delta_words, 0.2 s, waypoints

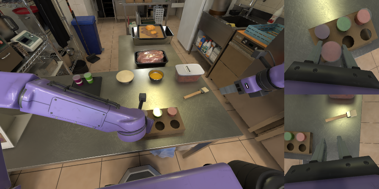R 361 342 306, -17 86 47, 94 0 34, 30. L 14 457 220, 21 86 46, 91 0 -42, 49. Base. Head -10 51. Camera 575, 0 77 63, 100 0 0

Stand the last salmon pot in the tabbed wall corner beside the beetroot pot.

R left 1 L down 21 close 5 B500500500
